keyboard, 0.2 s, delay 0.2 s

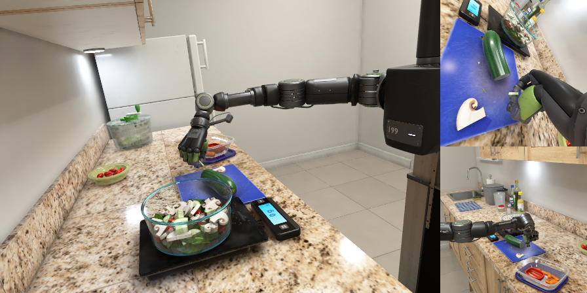R -110 319 818, -8 100 3, -38 0 -93, 0, tips 19 39 97, 23 58 95, 6 50 65, -12 47 58, -26 44 53. Camera 364, -4 30 95, 99 12 0

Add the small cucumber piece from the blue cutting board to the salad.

> r1 s3
